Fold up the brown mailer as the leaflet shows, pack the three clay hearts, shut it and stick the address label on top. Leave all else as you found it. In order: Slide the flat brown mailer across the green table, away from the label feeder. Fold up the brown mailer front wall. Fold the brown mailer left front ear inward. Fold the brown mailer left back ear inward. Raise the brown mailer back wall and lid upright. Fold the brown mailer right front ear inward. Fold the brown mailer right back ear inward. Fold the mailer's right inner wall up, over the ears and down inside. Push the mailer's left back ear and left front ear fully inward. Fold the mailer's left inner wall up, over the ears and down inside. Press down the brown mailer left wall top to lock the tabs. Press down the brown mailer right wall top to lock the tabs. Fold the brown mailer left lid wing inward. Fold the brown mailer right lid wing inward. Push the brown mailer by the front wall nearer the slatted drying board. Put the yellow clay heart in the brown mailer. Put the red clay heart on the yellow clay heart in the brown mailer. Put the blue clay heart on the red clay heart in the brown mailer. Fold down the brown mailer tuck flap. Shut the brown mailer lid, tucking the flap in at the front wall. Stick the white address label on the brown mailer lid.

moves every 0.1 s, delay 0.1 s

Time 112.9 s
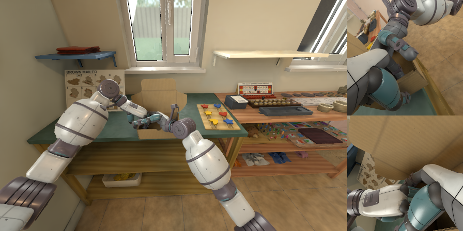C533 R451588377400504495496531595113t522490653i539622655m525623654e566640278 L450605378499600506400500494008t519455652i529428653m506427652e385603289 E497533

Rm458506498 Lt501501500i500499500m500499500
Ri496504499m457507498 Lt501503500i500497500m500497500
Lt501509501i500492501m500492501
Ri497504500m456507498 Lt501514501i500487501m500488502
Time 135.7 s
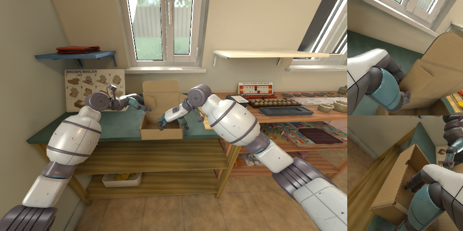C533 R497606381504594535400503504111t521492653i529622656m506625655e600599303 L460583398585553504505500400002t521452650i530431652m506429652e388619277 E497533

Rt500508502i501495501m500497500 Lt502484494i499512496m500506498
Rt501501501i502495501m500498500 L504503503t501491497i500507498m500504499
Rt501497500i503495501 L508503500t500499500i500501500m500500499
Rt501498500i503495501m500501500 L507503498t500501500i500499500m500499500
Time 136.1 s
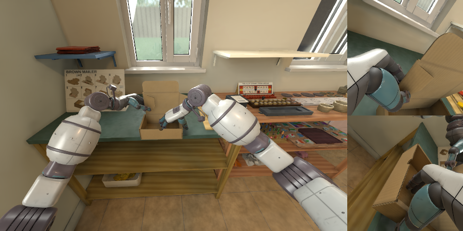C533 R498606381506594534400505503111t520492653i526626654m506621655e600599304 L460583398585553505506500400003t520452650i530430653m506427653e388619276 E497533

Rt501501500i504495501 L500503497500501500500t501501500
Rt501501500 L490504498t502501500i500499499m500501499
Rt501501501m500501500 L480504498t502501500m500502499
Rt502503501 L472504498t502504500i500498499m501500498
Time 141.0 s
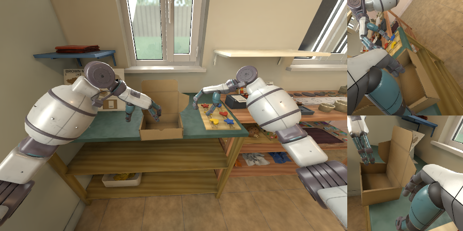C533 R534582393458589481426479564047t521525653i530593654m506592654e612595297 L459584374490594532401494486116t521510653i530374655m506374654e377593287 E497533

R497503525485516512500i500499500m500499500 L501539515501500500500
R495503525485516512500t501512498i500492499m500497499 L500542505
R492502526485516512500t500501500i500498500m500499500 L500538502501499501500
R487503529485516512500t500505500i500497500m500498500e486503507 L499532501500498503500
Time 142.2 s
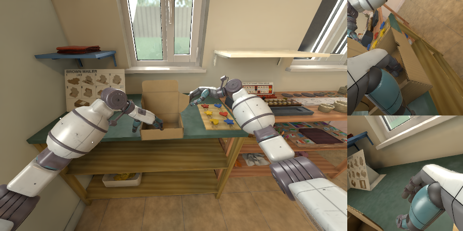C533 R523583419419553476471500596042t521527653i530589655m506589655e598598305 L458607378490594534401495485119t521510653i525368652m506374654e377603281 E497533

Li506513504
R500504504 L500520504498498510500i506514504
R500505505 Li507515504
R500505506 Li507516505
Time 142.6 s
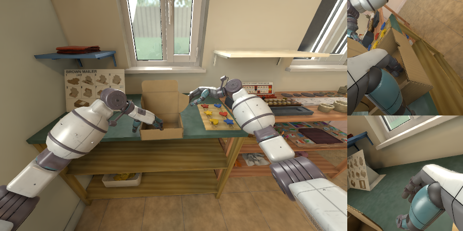C533 R523583419419553476471500596042t521527653i530589655m506589655e598598305 L458606378490593534401495484119t521510653i526369652m506374654e377603281 E497533

Li507517505
Li508518505
R499503503 Li508519505
hold
R492504502 Li508520505
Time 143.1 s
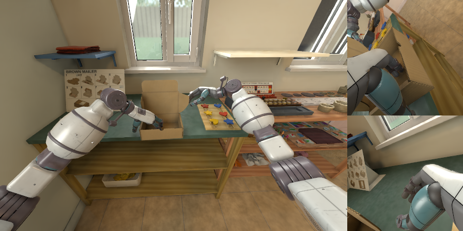C533 R522583419419553476471500596042t521527653i530589655m506589655e597598305 L458606379490593534401496484118t521510653i528370653m506374654e377604281 E497533

R473504497 L499521502i508521505
R463505492 L499521502i508522505
R474504486499500500500 Li508522505
R494503483499502500500 Li508523505
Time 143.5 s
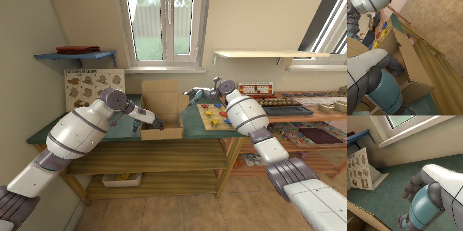C533 R512584415419553476471500596042t521527653i530589655m506589655e595602304 L459606379490593534402496483118t521510653i529370653m506374654e377604281 E497533

R504502481500504501500 Li508524505
R504504480500506501500
R501505480499507500500e521512479 Li508524505
R497504480499507500500t500496501
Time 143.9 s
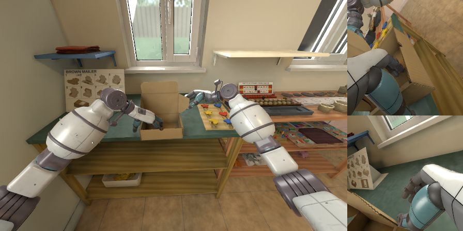C533 R513584405417553484481500598038t521531652i530589655m506589655e603608296 L459606379490593534402496483117t521510653i530371654m506374654e377604281 E497533

R493503481499507500500t500494501 Li507525505
R488503483499507500500
R483502487500506500500t501492502 Li507525505
R479501492500505500500t501492502 Li507526505
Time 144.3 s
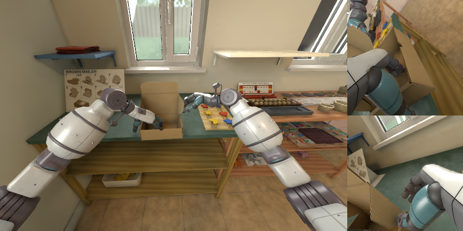C533 R509584399416553491489500599041t521528653i530589655m506589655e607612290 L459606379490593534402496482117t521510653i530372654m506374654e377604281 E497533

R477500498t501494501
R480500502t501497500
R488501503t502498500 Li507526504
Rt502499500 Li507527504
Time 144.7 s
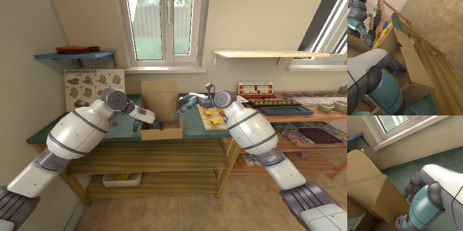C533 R502583398416553493491500600045t520524654i530589655m506589655e604613291 L459606379490593534402496482117t521510653i530372654m506374654e377604281 E497533

Rt502500500
hold
Rt502501500 Li507527504
hold
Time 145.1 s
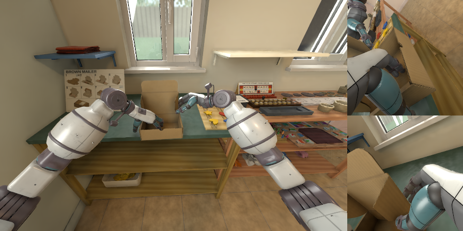C533 R502583398415553493491500600045t521525654i530589655m506589655e603613291 L459606379490593534402496482117t521510653i530373654m506374654e377604281 E497533

R496503502t501504500i500496500m500496500
R491503502t500508500i500493500m500493500 Li507528505
R486503502t500511500i500490500m500490500
R485503503t500508500i500489500m500490500
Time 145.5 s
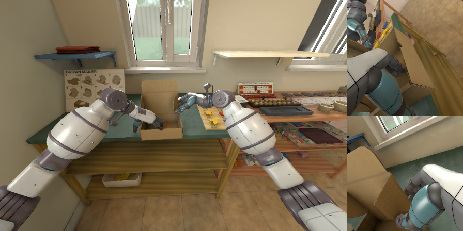C533 R499583397415553493491500600031t521532654i530583655m506583655e602613292 L459606379490593534402496482117t521510653i530373654m506374654e377604281 E497533

R486503504t501497500i500489500m500499500
R487503505t502509497i500494498m500497498 Li507529504
R489503505t504523493i500490495m500494497
R491504505t505535488i500485493m500490496
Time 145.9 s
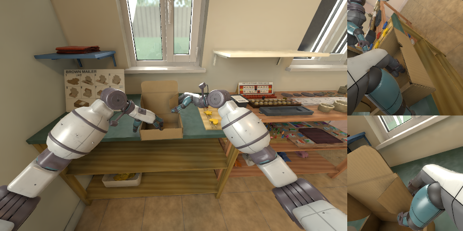C533 R495583398416553493491500600015t521540652i530574653m506577653e599613294 L459606379490593534402496482116t521510653i530373654m506374654e377604281 E497533

R493503505t503526491i500485494m500493497
R494502505i499484494m500492497 Li506528504
R496502506t501518493i499483494
Rt502519493i499482494m501492498
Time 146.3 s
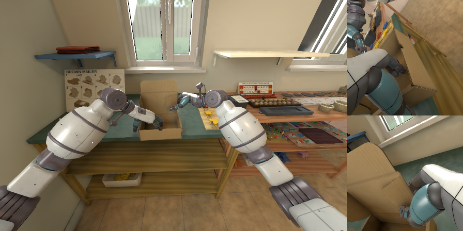C533 R493583399415553493491500600003t522548650i529571652m506572652e597613295 L459606379491593534402497482115t521510653i530377655m506374654e377604281 E497533

Rt502519493i500483494 Li506523503
Rt501513496i500488496m500495499
Rt500512496 Li506521503
R498504502t500507498i500493498m500497499
R497504500t500501500i500499500m501500500 Li506520503
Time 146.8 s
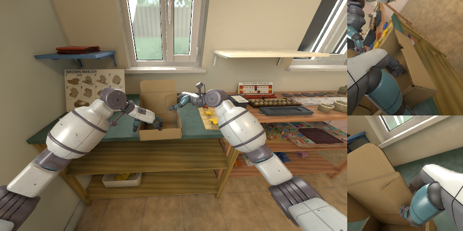C533 R493583399415553493491500600004t522547651i529570653m506572653e597613295 L459606379491593534402496483114t521510653i530378656m506374654e377604281 E497533

R499504499t500500499i500501500m501501500 Li506519503
R505504499499499500500t500500499 Li506518503
R513504500t500500499i500501499m500501499
R521504501t501500500 Li506517503
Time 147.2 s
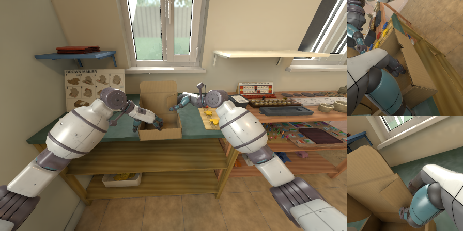C533 R495583398415553492491500600010t522545651i529574654m507576654e599613294 L459606379491593534402496483115t521510653i530376655m506374654e377604281 E497533

R529504502t501497500i500502499m500502498
R534503502t500490501i500508500m500507499
R537503503t499483502i500513501m499512500 Li506517503
R536503504t499484502i501517500m499513501
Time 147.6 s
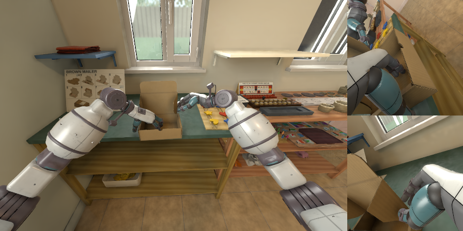C533 R508583398415553492491500600028t522535652i529583654m506584653e606612290 L458606379490593534402496483115t521510653i530376655m506374654e377604281 E497533

R536500502501498499500t500486501i501513500m500511501 L499521502497500510500i506516503
R537491495503495496500t500489500i501510500m500510500 L499514502497501508500i506515503
R532486484506490491500t500489500i500508500m500510500 L500506502498502506500
R519490469509485486500 L501497502499502505500i506514503
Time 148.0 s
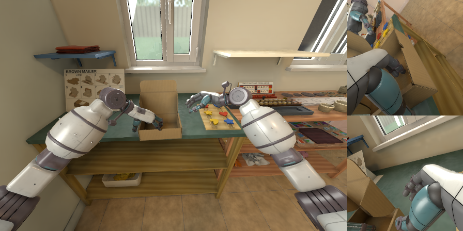C533 R522579394419558489484496599059t521519653i530599654m506598654e615608285 L459605378492594534401497484114t521510653i532378656m506374654e377603280 E497533

R507497459511482484500i500503500e524483492 L500485500499502504500i505511502
R501500454512480483500 L498470498500501503500i503506501
R501501454512480483500 L499455494500501502500i497491498
R501502453512480483500 L501448489i494486497
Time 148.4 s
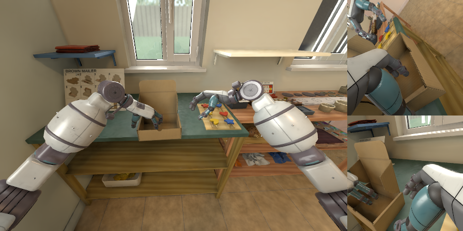C533 R525580375439578483457486589066t521515653i530601654m506601654e625602282 L458594377491594534401496485110t521510653i536387658m506374654e377598284 E497533

R500502462509483486500 L510455481500503501500i494487497
R499501479505490492500 L523476467499506500500
L533497457499509500500
L537507454499509500500
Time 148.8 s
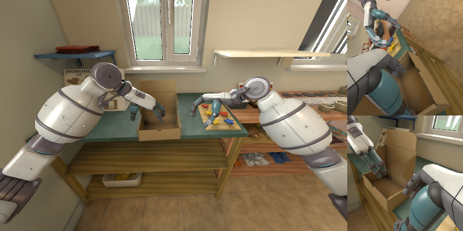C533 R526580365453587483442485580067t521515653i530601654m506601654e629599280 L467582365493594534400495493116t521510653i530374655m506374654e379594287 E497533

R500501501 L534514460499508499500
L525526473499506499500
L515538487499504499500
L506545499
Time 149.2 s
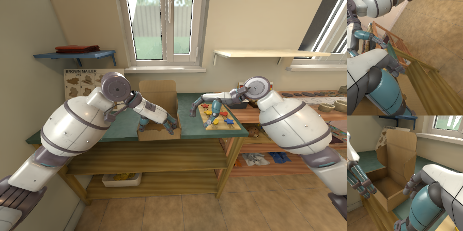C533 R526580365453586482442485580067t521515653i530601654m506601654e628599281 L478592353496594534400495502116t521510653i530374655m506374654e380602284 E497533

L501538509
L501521519500501500500
L504505525
L505500528500502500500
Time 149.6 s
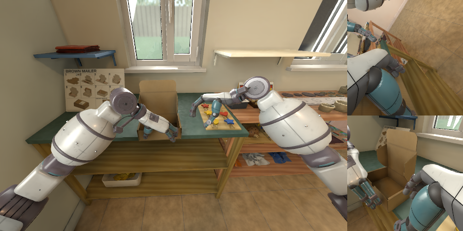C533 R526581365453586482442485580067t521515653i530601654m506601654e628599281 L479602360497594534400496503116t521510653i530374655m506374654e383605283 E497533

L503500528
L502500526
L502500522501501500500
L501500518
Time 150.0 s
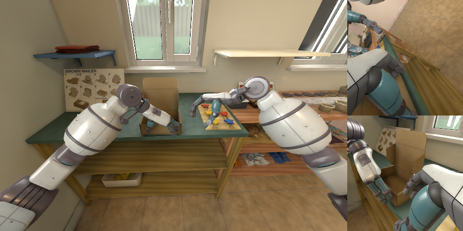C533 R526581365453586482442485580067t521515653i530601654m506601654e628599280 L480602370498594534400496505116t521510653i530374655m506374654e387603288 E497533

L501500514
L500500512
L496499504499499499500
L490498488497497497500
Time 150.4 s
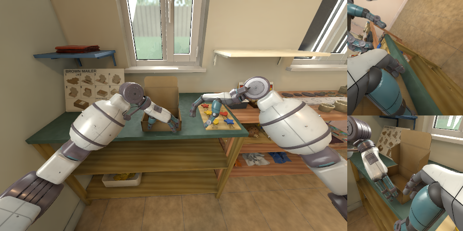C533 R526581365453586482442485580067t521515653i530601654m506601654e628599280 L480601375498594533400496505116t521510653i530374655m506374654e389602290 E497533

L476495480494493494500
L455490486488488489500
L439487495484484485500
L433487498482482484500
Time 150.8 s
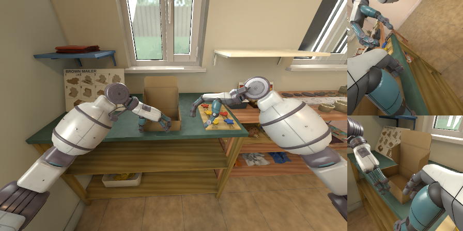C533 R526581365453586482442485580067t521515653i530601654m506601654e628599280 L464598369508598520401510489116t521510653i530374655m506374654e378604281 E497533

L433487498481482484500
L433486498481482484500
L433487498482482484500
L433488498482482484500
